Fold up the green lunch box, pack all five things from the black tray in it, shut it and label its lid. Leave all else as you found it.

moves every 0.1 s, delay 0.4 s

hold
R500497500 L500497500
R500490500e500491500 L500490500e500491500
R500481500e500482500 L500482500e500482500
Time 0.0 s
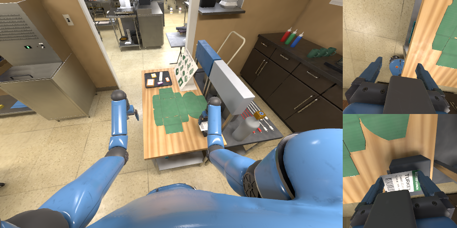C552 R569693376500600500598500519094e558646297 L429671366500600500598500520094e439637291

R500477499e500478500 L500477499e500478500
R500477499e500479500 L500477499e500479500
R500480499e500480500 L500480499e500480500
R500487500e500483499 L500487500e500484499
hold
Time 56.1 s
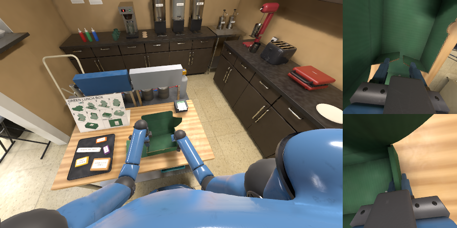C552 R510723357492593536598500522013e547656265 L455708343500600501522501402057e448652264

R502519498502501493500 L491479500499493499500
R502518498501501495500 L484487498499486500500
R501516498500501500506 L480496498499482500500
R499513499499501505500 L478500498500481500497
L478502497500481500500
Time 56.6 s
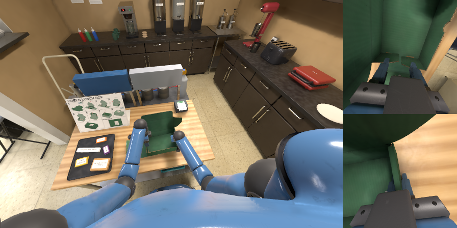C552 R511723357496593537597495523015e547656265 L455703341500600499522499403058e448652263

R500512500501500501500 L479502496500482501500
L479501496500482501500
R500512500501500501506 L479501497500481500500
L479502497500481500500
L478503497500481500497
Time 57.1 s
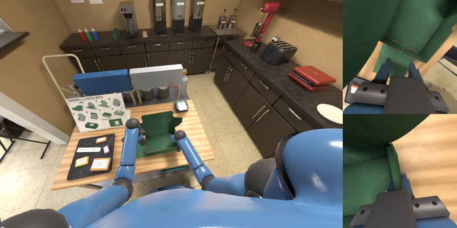C552 R511724356493593536598499521014e548656264 L445700339501600499552499415051e446653261

L478504497499481500500
L479504497499482501500
L479505497500482501500
L478507496500481500500
L477509497500481500500
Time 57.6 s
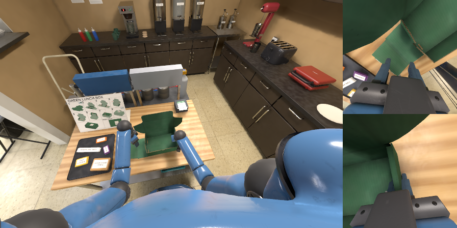C552 R511724357492593536598500521014e548656264 L433700336500600500579500439051e443654258

L476510497500481500500
L477510497500481500500
L477511497500481501500
L477511497499482501500
L477511497499482500500
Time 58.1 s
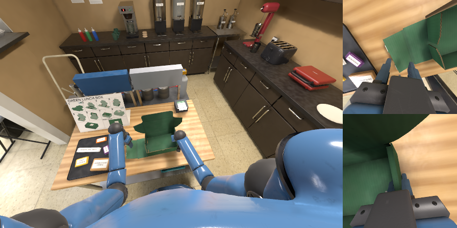C552 R511724357492593536598500521014e548656264 L421703333500600500596500471048e441654257

L478513498500482500500
L481518498500484500500
L488524499500491500500
L494526500
L498517501
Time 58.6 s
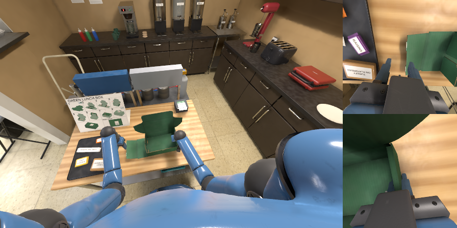C552 R511724357492593536598500521014e548656264 L408709330500600500600500507048e438654257

hold
hold
hold
hold
hold
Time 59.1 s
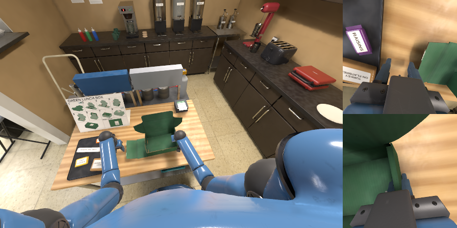C552 R511724356492593536598500521014e548656264 L402719329501600500598500522048e436653257

hold
L500500501
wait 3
R500512500501500500492 L504508501
L507514501499499500500
L508511501
L507504503
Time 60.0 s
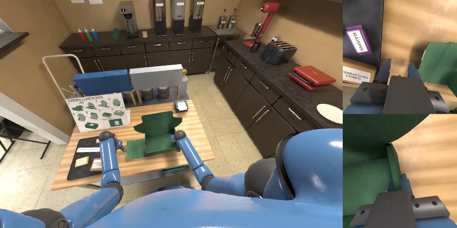C552 R511724357492593536598500521014e548656264 L402719329500600500598500521048e436653257

L506500503
L506497503
L506492503500500500500
R500512500501500501500 L507486503
L510480504
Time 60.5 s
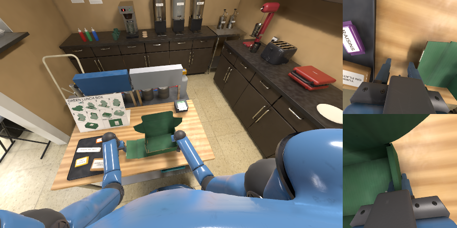C552 R511724357493593536598500521013e548656264 L406723329500600500597500522048e437654257

L514477506
L518476507
L522476507
L526477508
L530478509500500500531
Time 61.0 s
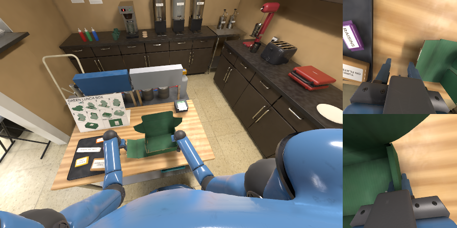C552 R511724357492593536598500521013e548656265 L410716330500600500597500522048e438654256

L532482510501500499500
L531487511503499497500
L528492512508499493500
L525497512512499491500
L525500513514499490500
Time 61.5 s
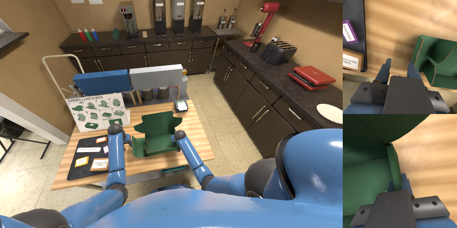C552 R511724357492593536598500521013e548656265 L423702333499600500597501522048e441654256

L526502514515498491500
L526506514515497491500
L526511513515497492500
L524516512513497493500
L522519510510497495492
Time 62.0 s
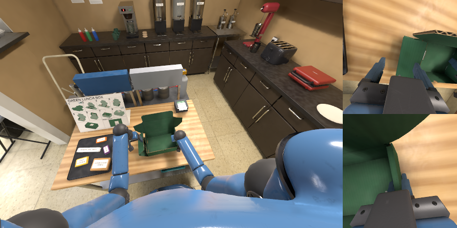C552 R511724357492593536598500521013e548656265 L438698338511598517596485522078e444655251

L517514508506498497500
L512507506502500499500
L510503504
L511503504499500501500
L508508504498500507492
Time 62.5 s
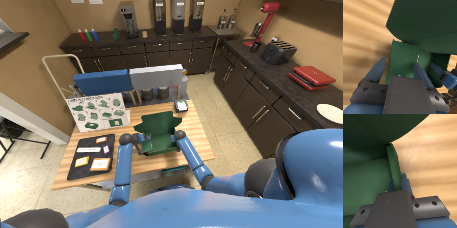C552 R511724357492593536598500521013e548656265 L452704344522588542592467522079e446657240

L504512503497500513500
L502515502496500515495
L502517502495500515500
L503518503496501513500
L503515503497501512500
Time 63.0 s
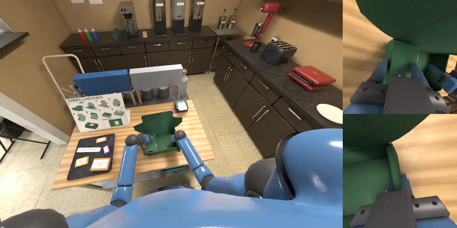C552 R511724357492593536598500522013e548656265 L458706345518588543593470522063e446657241

L503511503498500506500
hold
hold
hold
L501512502500500500500
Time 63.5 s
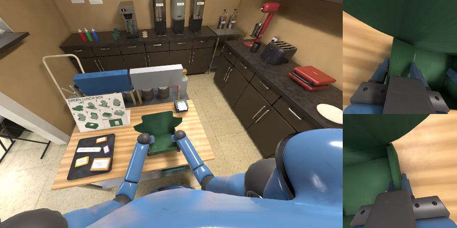C552 R511724357493593536598500521013e548656265 L458712346492592537597499523060e448656246

L497518501499500501488
L494520500498500502500
L492517501499500503490
L492513500500500503490
L493512500499500502490
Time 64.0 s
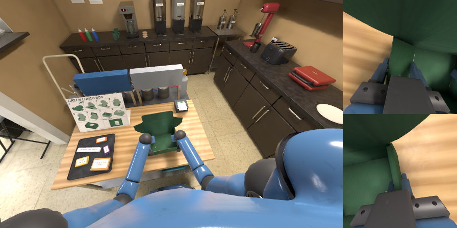C552 R511724357493593536598500522013e548656265 L458713346490592537597501522060e448656247

L494508501499500501460
L496506501500499500460
L495503501501499498460
L497503501501500496500
L501503502501500496500
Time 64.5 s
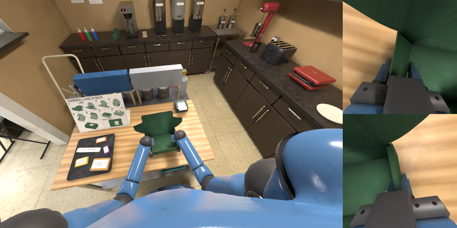C552 R511724357492593536598500522013e548656265 L454721344486593535597506522049e448656247

L501503502501500496500
L501502502501500495500
L500501502501500496500
L500501502501500497500
hold
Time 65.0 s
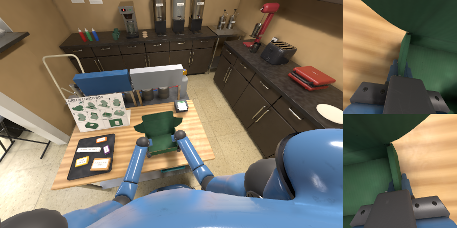C552 R511724357493593536598500522013e548656265 L453722344492593536597499523014e448656245

hold
L501506501500500500506
L501511501499500504500
L501515500499500504500
L500517499499500504500
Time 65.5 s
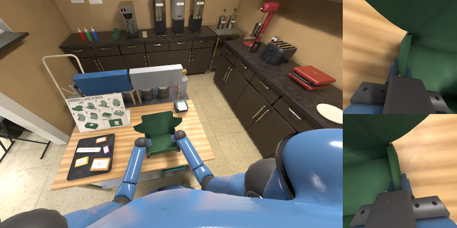C552 R511724357492593536598500522013e548656264 L452722344495593537597496522014e447656244

L500519498498500505506
L500520498498500507500
L500520498499500507506
L501520498499500508506
L501518498499500507506
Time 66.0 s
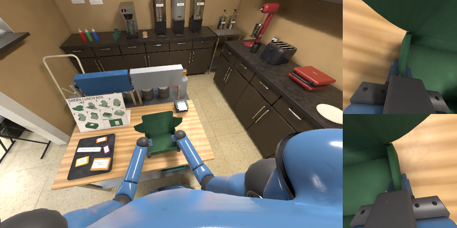C552 R511724357493593536598500522013e548656266 L452723345491593536598501522014e447656246

L501518498500499505500
L503515499501499499500
L504513500502499495500
L503512501503500496500
hold
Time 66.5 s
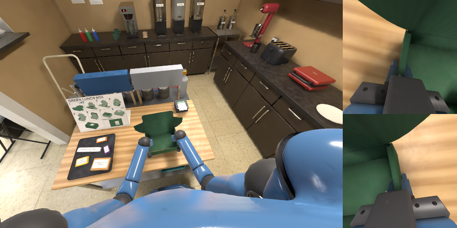C552 R511724357493593536598500522013e548656266 L452724345486593534598506521016e448656248

hold
L502512500502501500506
hold
hold
hold
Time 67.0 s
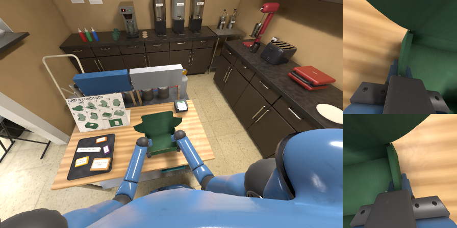C552 R511724357492593536598500522013e548656265 L452724344492593535597500523014e447656246

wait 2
R500504500 L502504500502501500492
R500497499 L501497500
R498494496501501501500 L499494498
R495492491501502500500 L496492494501502500500
R494492487500502500500 L495493492501503500500
R494494488500502500500 L495494492
R496497493 L497497496500501500500
hold
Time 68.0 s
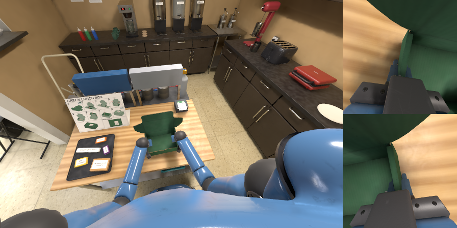C552 R511722354492593536598500521013e549656260 L452722342492593536597500522013e447656241

hold
hold
hold
B500507499
B501519499
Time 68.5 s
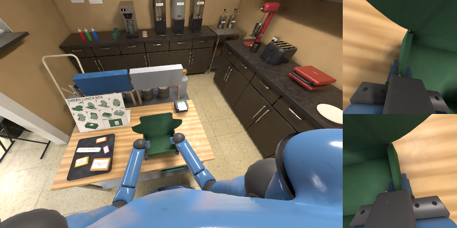C552 R509720351494593537598500518013e550657259 L450720340493593536598500519013e447657240

B501532498
B502541498
B502548498
R495499500500500500500 B503551498
R498499500 B503550497
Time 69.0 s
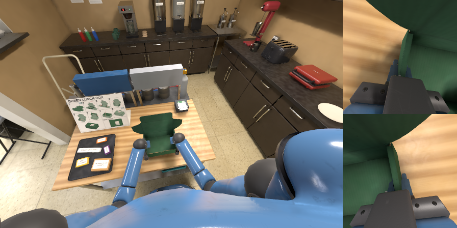C552 R508721350493593537598500518013e547657258 L448720339492593536598501519013e444656239

R501499500 B502544497
B501535498
B501523499
B501511500
hold
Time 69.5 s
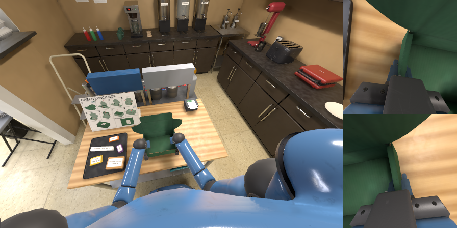C552 R510721351494593537598499518013e551657259 L450721340493593536598500519013e448656240

L504499501
hold
hold
hold
R496502499 L498503499
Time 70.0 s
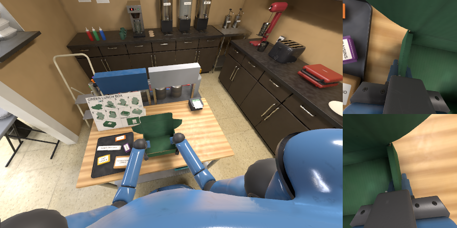C552 R510720350494593537598500518013e551657259 L450721340493593536598500519013e448656239

R497505499 L498506499
R498506500 L499506500
R498506500500500500517 L500506500501500500517
hold
hold
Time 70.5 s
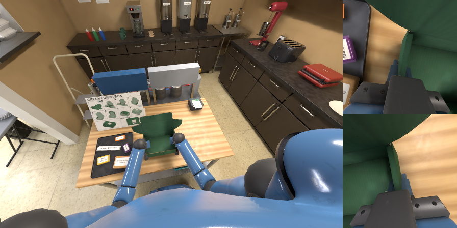C552 R509721350493593537598500518013e551657259 L450721339493593536598500519013e447657239

hold
R499501500
hold
hold
hold
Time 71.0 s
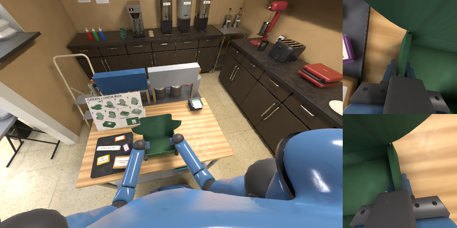C552 R508723350493593536598500519020e549657260 L449723339493593537598500519030e446657239

R500485500 L499487500
R500468500 L500470500
R500455500 L500457500
R501451499500499500508 L499454498499499500540
R504463500500494499500 L495466495498494499540
R507478503499488498500 L490482492498489498540
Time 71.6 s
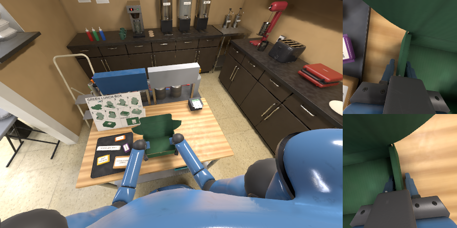C552 R508721350493593536598500519030e550657259 L449721339493593536598500519030e446657239

R508488504498484498500 L486494489497485497540
R509493504498482498500 L484499487497483496540
R509495503499481498500 L484502487497482496540
R509494503499481497500 L484502487497482496528
R510494503499481497500 L484501487497483496500
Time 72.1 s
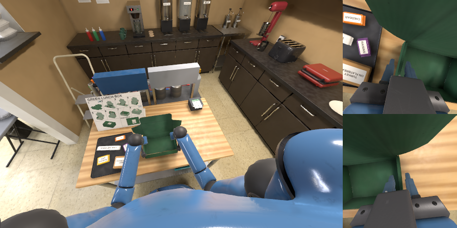C552 R509701350491593535596499528035e550657259 L447702338492593535596498528037e446657238

R510494503498481498500 L485501487497483496500
R509495503498481498500 L485501487496483497500
R509495504498482497500 L484502487496483497500
R510495503499482497500 L484502487497482496500
R509494503499481498500 L485502486497482496500
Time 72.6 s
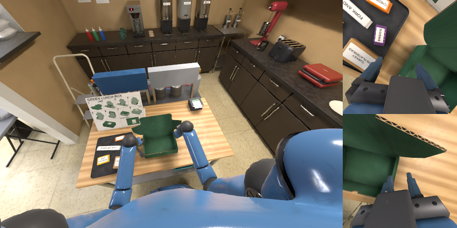C552 R514697352484595528580496560038e550656262 L438702330489596526581494558094e446657236

R509494503498481498500 L485501486497483496500
R509495503498482497500 L484501487497483496500
R509495503499482497500 L484501487497483496500
R510494503499481498500 L484501487497483496500
R510494503498481498500 L484501487497483497500
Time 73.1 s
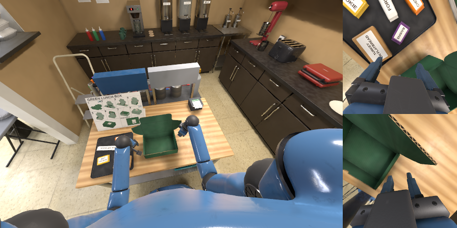C552 R519694354479596518553495585038e549656267 L430703323489598516557493582094e446657235

R510495503498482497500 L485502487496483497500
R509494503499482497500 L485502487496483496500
R509495503499481497500 L484501487497483496500
R509495503498481498500 L486501488497484497500
R509495503498483498500 L488501490497487497500
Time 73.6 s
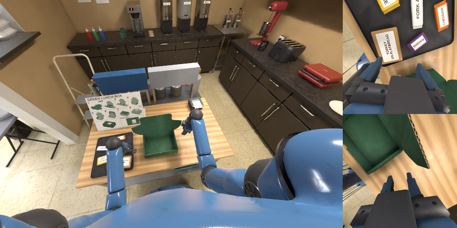C552 R525691356479597508520497598038e549654275 L421704315493599508527494596094e446657234

R506496502499490498500 L493500494499492498500
hold
hold
L500500500
hold
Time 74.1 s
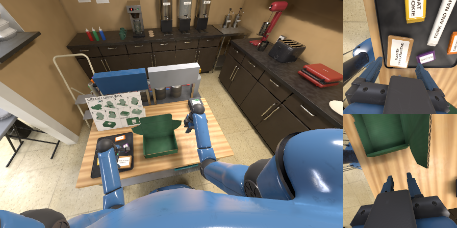C552 R530688357482598498484499599038e549652282 L413705309499600500496500600094e445657236

hold
R500500499 L500499499
R501499498
hold
hold
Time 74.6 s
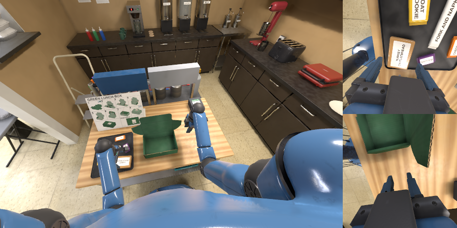C552 R530688358483599497482500598038e549652283 L412705308500600501494499600094e445657236

L500500499
hold
L501507500
L502522501499500500500
L502531501
L502531501
